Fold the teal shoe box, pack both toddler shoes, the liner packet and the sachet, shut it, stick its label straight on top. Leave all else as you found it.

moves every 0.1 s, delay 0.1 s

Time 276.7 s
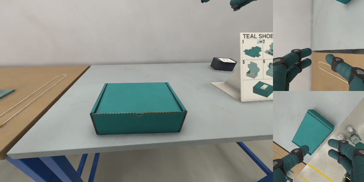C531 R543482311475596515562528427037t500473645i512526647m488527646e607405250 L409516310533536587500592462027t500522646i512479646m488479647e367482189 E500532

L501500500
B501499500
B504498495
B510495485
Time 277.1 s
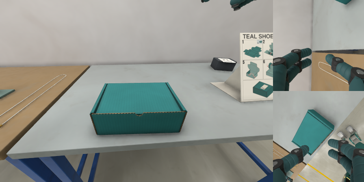C531 R543482311475596516562528427037t500473645i512526647m488527646e607405250 L410516310533536587500592462027t500522646i512479646m488479647e367483189 E500532

B517491474
B524487464
B530483454
B535480446
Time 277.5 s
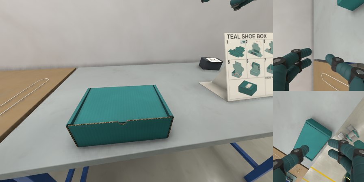C531 R543482311475596516562528427037t500473645i512526647m488527646e605405250 L410516310533536587500592462027t500522646i512479646m488479647e366483185 E500532

B539477439
B543474433
B546472428
B548471425
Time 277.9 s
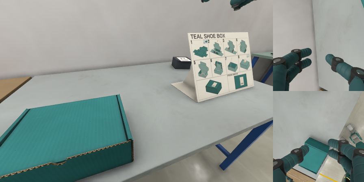C531 R543482311475596516562528427037t500473645i512526647m488527646e604405250 L410516310533536587500592462027t500522646i512479646m488479647e366483183 E500532

B549471423
B549470423
B548470424
B547472426
